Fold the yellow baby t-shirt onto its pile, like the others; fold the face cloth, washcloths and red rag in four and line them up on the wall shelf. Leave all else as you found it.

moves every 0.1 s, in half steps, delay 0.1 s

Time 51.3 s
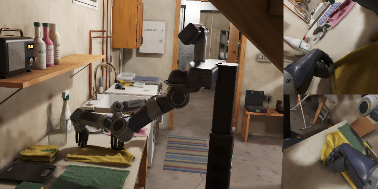C512 R474663669500600500516500401000t516544621i521559624m504559623r487558621l472560609e529611737 L422663673492600502492501400000t516456621i521441624m504442624r488442622l473441609e480613599

Rt503522488i500484494m500495498r500498500 Li499516494
Rt503522488m501495498l500498500 Lt503477488m500506498
R502506500i498483493r500498500 L500508498r500501500
Rm501495498l500499500 L500506498t503476488i500517494m500507498l500501500
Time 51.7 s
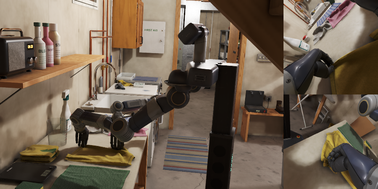C512 R474663669500600500516500401000t515549619i522558624m504556623r487556621l472558609e529611737 L422663673492600502492501400000t516455621i520441624m505443624r488444622l473443609e480613599

Rm500494498l500499500 Lm500507497r500501500
Ri499483493 Lt504476487i500518493r500501500l500501500
Rt504519490 Lt503475487i500519493m500508497r500501500l500501500
Ri499482493r500499500l500499500 Lr500501500
R502506502
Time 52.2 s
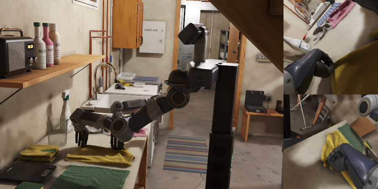C512 R474663669500600500516500401000t515550619i521558625m504556624r487555621l472556609e529611737 L422663673492600502492501400000t516455621i520441625m504443624r488446622l472444609e480613599

Rm501494497 Lt503475486m501506497r500502500l500501500
Rt505520489m501493497r500499500l500499500 Lt502474486i498520492l500502500
Ri500481493
hold
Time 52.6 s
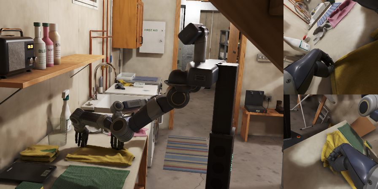C512 R474663669500600500516500401000t514550620i520558625m504556624r487554621l472556609e529611737 L421663673492600502492501400000t517455622i521441625m504447623r488447622l472445610e480613599

hold
Rm500492497r500499500l500499500
hold
Rt504519489
Ri499483492r500499500
Rm501493497l501499500
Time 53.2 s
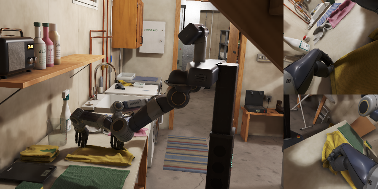C512 R474663669500600500516500401000t514552619i521555625m504555624r487552621l472554609e529611737 L422663673492600502492501400000t516455622i519440625m504447623r488448622l472446609e480613599

hold
Rm501494497
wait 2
R504498504 L500502498
R504490506 L500496496498500502500
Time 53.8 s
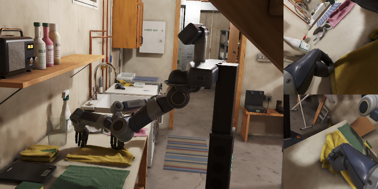C512 R474663669500600500516500401000t515553618i523554624m504553624r487551621l473553609e529611737 L422663673492600502492501400000t516455622i519440625m504447623r488448622l472446609e480613599

R501478508500502502500i497484493 L500486496
R503468510500504502500 L502476496m500506498
R505466508500504500500 L503472492
R504468502500504500500t500489506i498499501m500499501r500497500l500497500 L503474490
